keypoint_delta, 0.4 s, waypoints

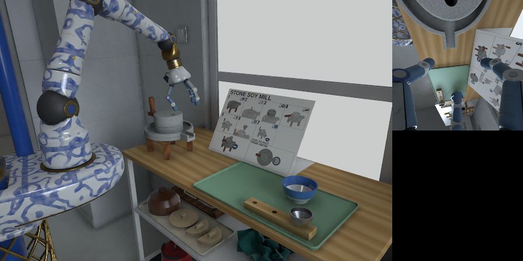R -45 270 1156, 28 96 -5, 95 -26 19, 94, tips 0 -55 146, 48 27 147, -47 27 147. Base. Camera 521, -1 32 95, 100 4 0

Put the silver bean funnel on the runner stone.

R568529381549507525542456460t500500500i500500500m500500500 B500500500
